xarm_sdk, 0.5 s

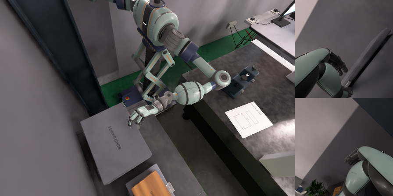R 322 -66 512, -8 99 -7, 100 8 -3, 96, tips 15 -12 123, 21 106 124, 4 106 125, -13 107 122. L 478 522 110, 70 30 -65, -71 17 -69, 38, tips 15 -20 124, 24 -73 126, 6 -73 125, -10 -40 66. Camera 585 726 782, -31 -40 -86, -86 51 8
right.set_servo_cartesian([322.2, -66.0, 511.9, -154.9, -85.4, 69.5])
right.set_gripper_position(850)
right.move_thumb(14.9, -12.0, 123.1)
right.move_index(21.1, 105.6, 124.2)
right.move_middle(3.9, 106.3, 125.3)
right.move_ring(-12.5, 106.7, 121.6)
left.set_servo_cartesian([478.2, 522.4, 109.5, -133.3, 19.4, -84.4])
left.set_gripper_position(341)
left.move_thumb(15.1, -19.8, 124.4)
left.move_index(23.8, -73.4, 125.8)
left.move_middle(6.2, -73.2, 124.9)
left.move_ring(-10.1, -40.1, 66.1)

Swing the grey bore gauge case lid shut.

right.set_servo_cartesian([321.8, -66.3, 511.9, -155.7, -85.4, 70.2])
left.set_servo_cartesian([478.5, 521.9, 103.7, -133.4, 19.4, -84.4])
left.set_gripper_position(318)
left.move_thumb(14.3, -22.0, 124.0)
left.move_index(23.7, -72.8, 125.3)
left.move_middle(6.2, -73.0, 124.9)
left.move_ring(-10.1, -39.9, 65.5)
